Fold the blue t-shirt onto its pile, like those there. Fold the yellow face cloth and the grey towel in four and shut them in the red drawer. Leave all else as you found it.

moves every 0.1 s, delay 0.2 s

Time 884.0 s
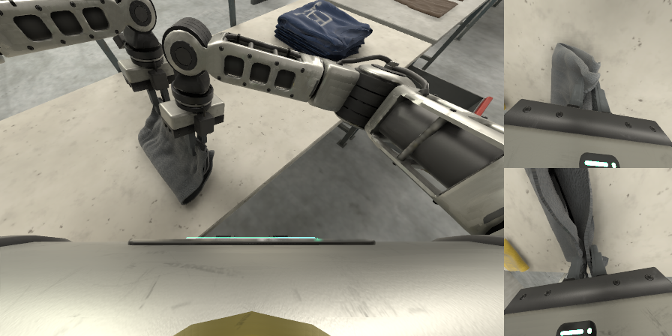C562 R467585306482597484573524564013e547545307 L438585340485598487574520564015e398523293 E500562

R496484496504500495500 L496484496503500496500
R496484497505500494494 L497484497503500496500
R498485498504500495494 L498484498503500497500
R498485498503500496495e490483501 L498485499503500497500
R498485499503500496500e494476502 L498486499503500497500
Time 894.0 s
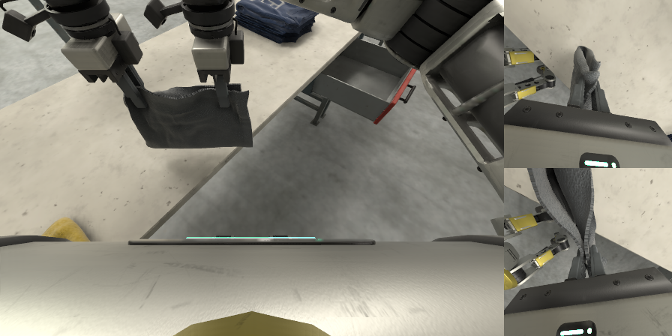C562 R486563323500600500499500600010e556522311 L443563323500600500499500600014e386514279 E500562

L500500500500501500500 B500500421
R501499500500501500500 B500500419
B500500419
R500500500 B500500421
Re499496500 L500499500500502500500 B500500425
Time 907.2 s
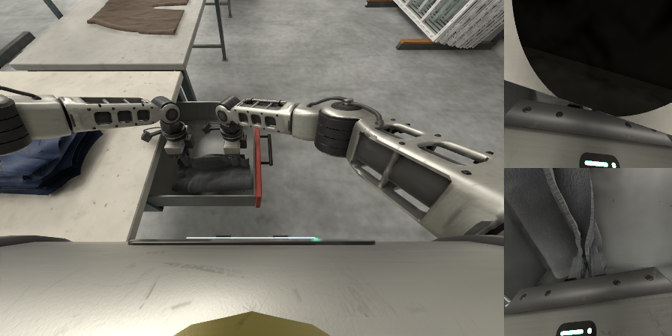C562 R485637328500598480500520598010e541559301 L441637328500598479499521598014e401546292 E500562

hold
hold
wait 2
R500500501499500500509 L499501501500500500506
R500499502500500500510 L499500502501500500510
R500498503501500500500 L500500502501500500505
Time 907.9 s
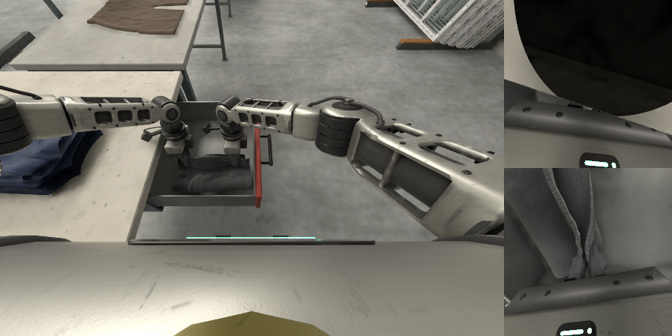C562 R485637328500598480499520598010e542558301 L441637328500598479499521598015e401546292 E500562

R500498503501500500510 L500499503502500500506
R500499504501500499500 L500499504
R500499504501500499506 L500499503502500500512
R500499504502500500500 L500500504
R501499504502500500507 L500500504502500500507
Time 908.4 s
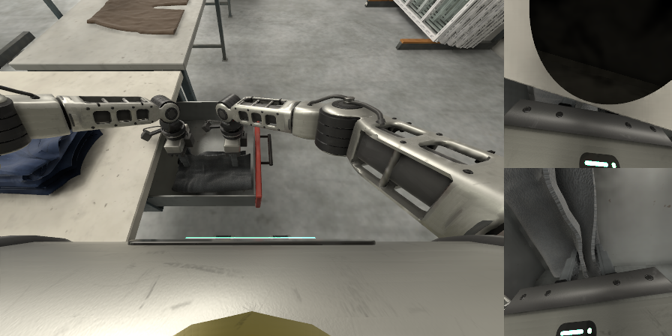C562 R485636330500598481500519598037e541558301 L441636329500598482499518598038e401545292 E500562

R500499505502500500500 L500499505502500500500
R500499505503500500507 L500499505503500500507
R500499505 L500499506503500500500
R500500504502500500507 L500500505502500500506
R499499504503500500500 L500499504502500500500
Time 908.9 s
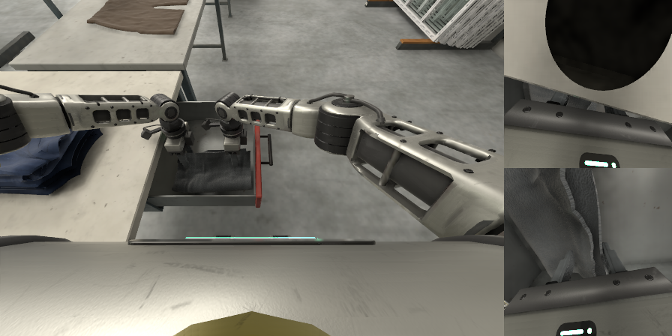C562 R486636332500599486500514599050e542557301 L441636331500599486499514599051e401545292 E500562

L500499502502500500500
R501498501 L500498501502500500500e499495501
R500497500501500500500 L499497500
R500495501 L500495500501500500500
R500493500501500500500e505493504 L500493500501500500500
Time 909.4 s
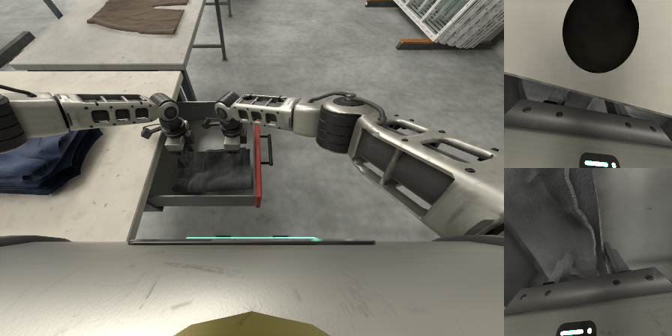C562 R486635333500599489500511599057e542557302 L441635333500599489500511599057e400544292 E500562

R501490500502500500500 L500490500502500500500
R501488499 L500488500
R501486499502500500500 L501486499502500500500
R501484499 L501484499
R501482499502500500500 L500482499502500500500
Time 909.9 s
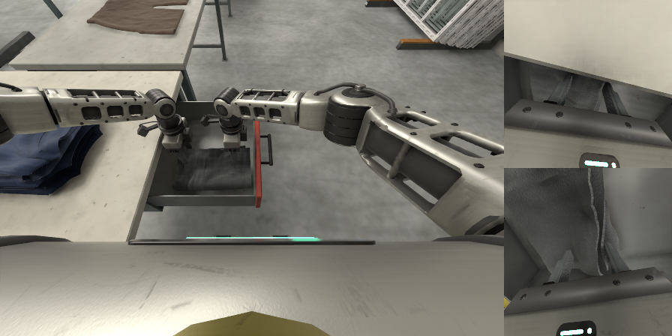C562 R486630333500600492500508600057e546553304 L441630333500600492500508600057e398541291 E500562

R501480498 L500480498
R501477498501500500500 L501477498502500500500
R501474498502500500500 L501474498
R502472498502500500500 L500472498501500500500
R502470498 L501471497501500500500e493483496
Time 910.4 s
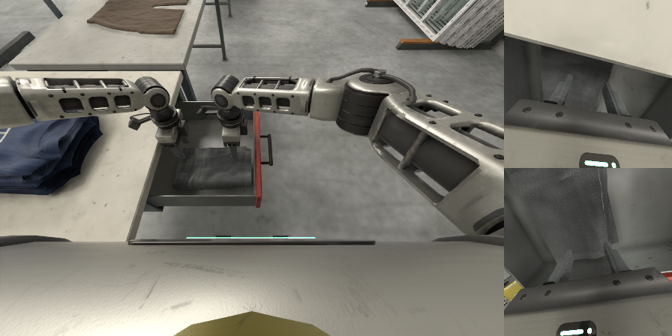C562 R486619332500600495500505600057e551548307 L442620332500600496500504600057e393535288 E500562

R502468497501500500500e509481505 L501468497502500500500
R503467496502500500500 L501466497
R502464496502500500500 L501464496502500500500
R503465497 L501466496
R501477498 L500477498
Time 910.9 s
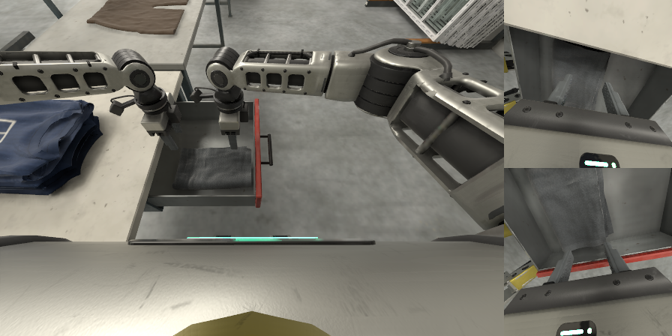C562 R488603331500600499500501600057e556539309 L442603330500600498500502600057e390527285 E500562

R500492499500500500500
L500500500
hold
hold
B497500500
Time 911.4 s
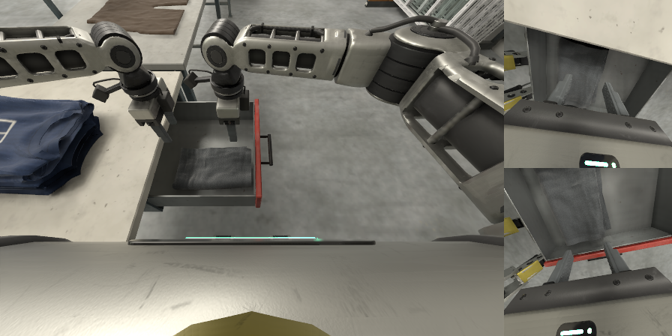C562 R488594330500600499500501600057e557536310 L442595329500600499500501600057e389525284 E500562

B494500500
B489500500
B485500500
B481500500
B477500500
B472500500
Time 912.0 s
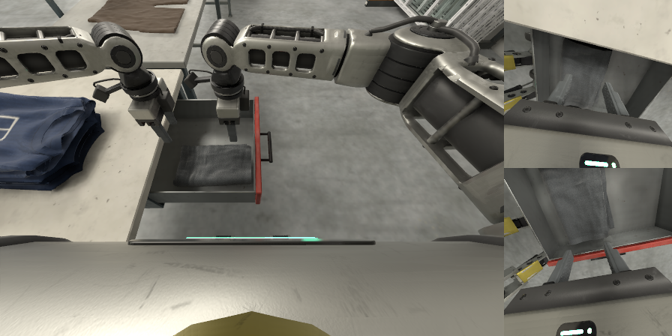C562 R488595330500600499500501600057e557536308 L442595329500600499500501600057e389525283 E500562

B468500500
B465500500
B461500501
B457500501
B453500500
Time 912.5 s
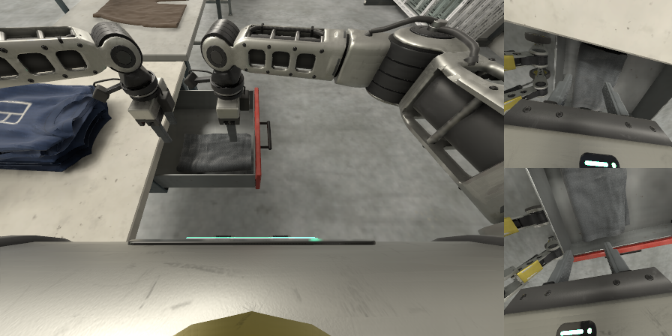C562 R488595330500600499500501600057e557536307 L442595329500600499500501600057e389525281 E500562

B450500500
B447500500
B444500500
B441500500
B438500501
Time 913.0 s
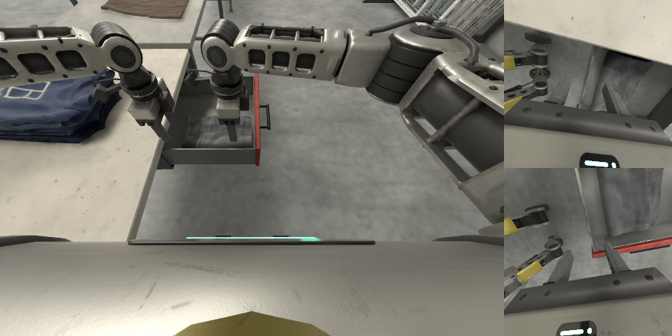C562 R488595330500600499500501600057e557536306 L442595329500600499500501600057e389525281 E500562

B435500501
B433500500
B431500500
B429500500
B428500500
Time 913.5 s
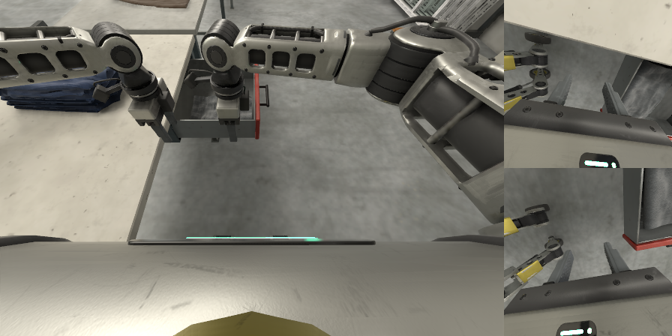C562 R488595330500600499500501600057e557536306 L442595329500600499500501600057e389525280 E500562

B427500500
B425500501
B424500501
B423500501
B423500500
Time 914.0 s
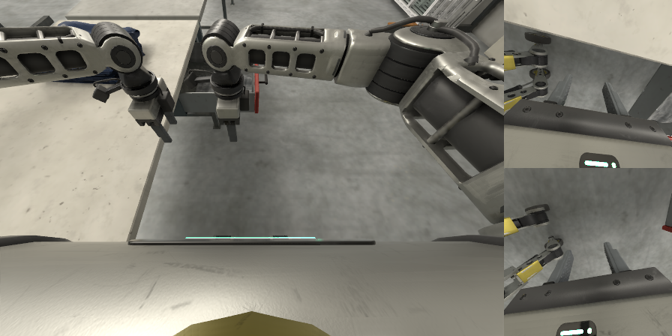C562 R488595330500600499500501600057e557536305 L442595329500600499500501600057e389525280 E500562

B423500500
B423500500
B423500501
B424500501
B425500500
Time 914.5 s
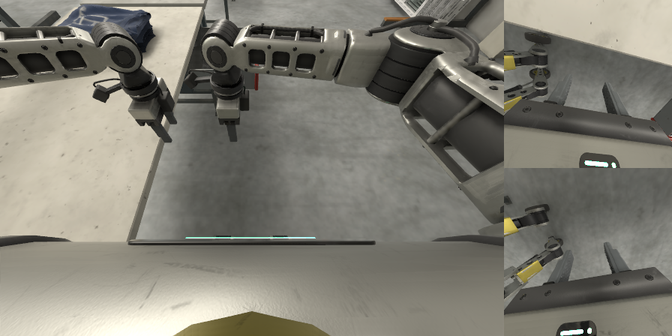C562 R488595330500600499500501600057e557536306 L442595329500600499500501600057e389525280 E500562

B426500500
B427500500
B428500501
B430500500
B432500500
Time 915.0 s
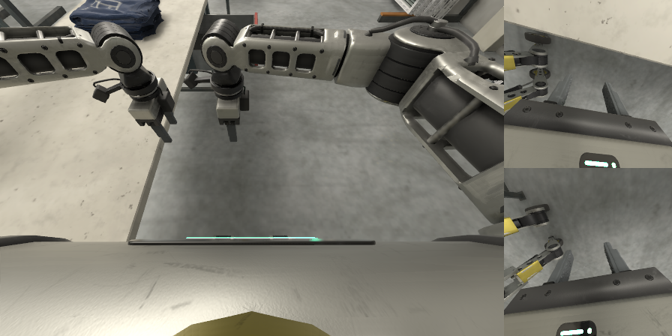C562 R488595330500600499500501600057e557536306 L442595329500600499500501600057e389525280 E500562

B435500500
B437500501
B440500501
B443500500
B446500500
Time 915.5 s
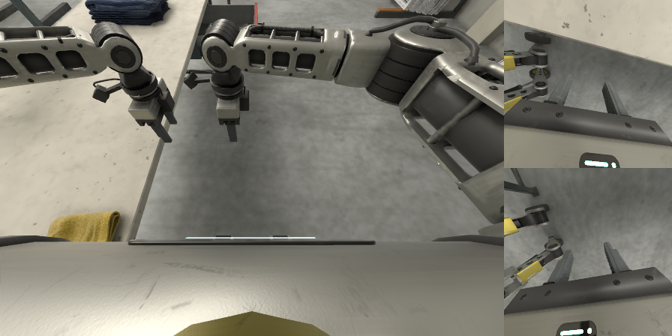C562 R488595330500600499500501600057e557536307 L442595329500600499500501600057e389525281 E500562

B448500500
B451500500
B455500500
B460500500
B463500501
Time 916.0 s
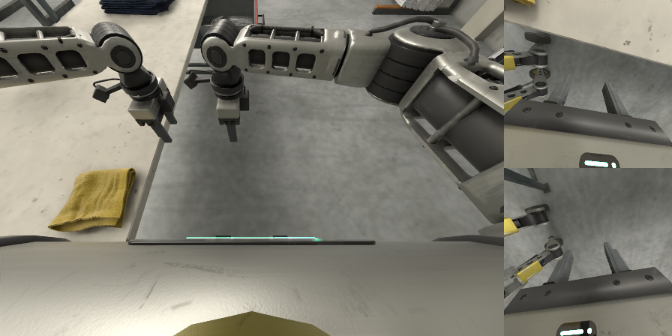C562 R488595330500600499500501600057e557536308 L442595330500600500500500600057e389525282 E500562

B467500501
B471500500
B475500500
B479500500
B483500500
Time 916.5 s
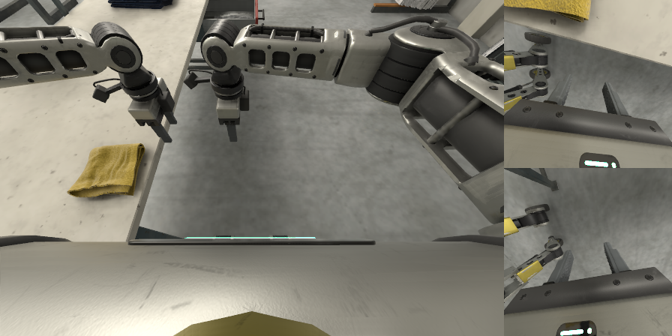C562 R488595330500600499500501600057e557536309 L442595330500600499500501600057e389525283 E500562

B488500500
B492500500
hold
hold
hold
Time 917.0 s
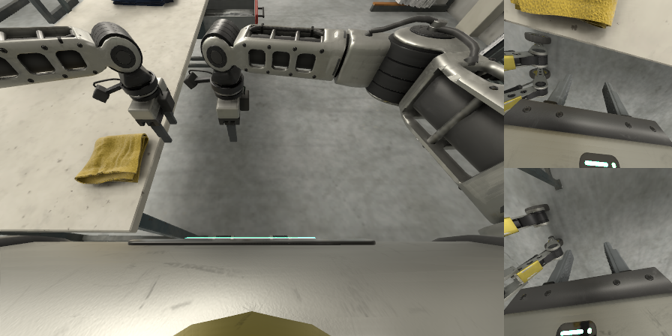C562 R488595330500600499500501600057e557536310 L442595329500600499500501600057e389525284 E500562

hold
hold
R506500500500500501497 L497498498500508500500
R512500501500500502493 L495495497501516501500
R514499501500500503500 L494494496501519501500
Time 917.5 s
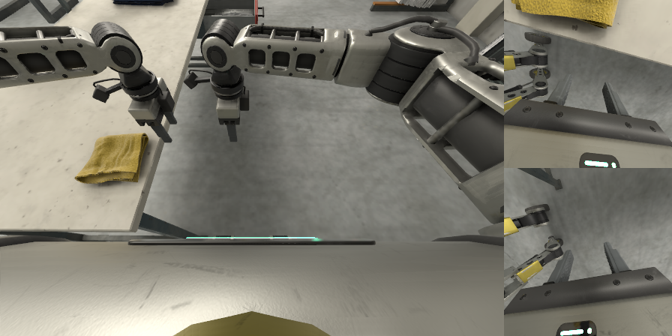C562 R488595330500600499500501600057e558536310 L442595329500600499501501600057e388525283 E500562

R514499500500500503496 L493494497501519501503
R514499501500500503500 L493495496501519501500
R514499501500500503497 L493495496501519501500
R514499501500500503500 L493495496501518501500
R514500500500500503496 L493495496501518501500
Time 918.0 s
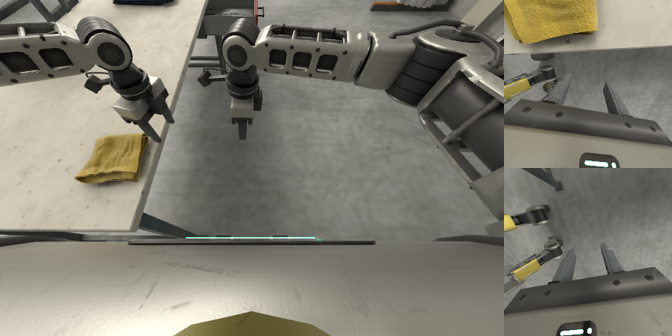C562 R496594331495600499500501600043e568537309 L439592327498600502535499594060e385524280 E500562

R514500501500500503500 L493496495500519501500
R514499501500500503497 L493496495500519501500
R513499501500500503500 L493496496501519500500e495494491
R513499500500500503496e517499495 L493496496501518500500e494495491
R514499500500500503500 L493496495501518501500
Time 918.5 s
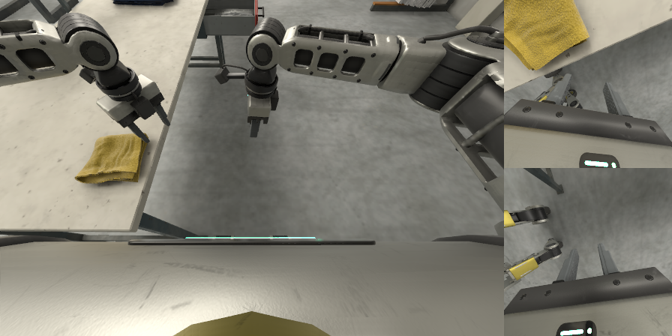C562 R503594331489599500500500600036e578538306 L435590325498600503565499576060e382522275 E500562

R514499501500500503496 L493497495501519501500
R514501501500500503500 L493498495501519501500
R514500501500501503497 L493498495501519501500
R514499500500500503500 L493498494501519501500
R514499501500500502496 L493498494500519501500
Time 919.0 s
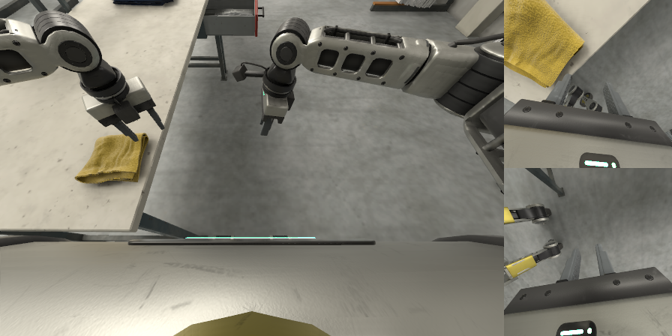C562 R510594331483599500500500600025e587538303 L431588322498600506587498549060e379522270 E500562

R514499501500500502500 L493498495500518501500
R514499501500500503497 L492499495501518501503
R514499500500500503500 L493499494501519501500
R514499500500500503496 L493500494501519501500
R514499501500500503500 L492500494501519502500
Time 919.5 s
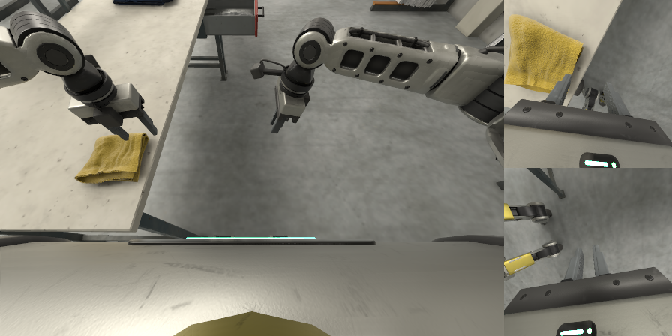C562 R518593332478598500500500600018e595539298 L427587319499600508599499516063e376523264 E500562

R514499501500500503496 L491500493501518502500
R514500501500500503500 L490501492500518502500
R514500501500500503500 L490501492500519503500
R514499501500500503500 L490501492501519503500
R514499501500500503496 L489501491501518503500
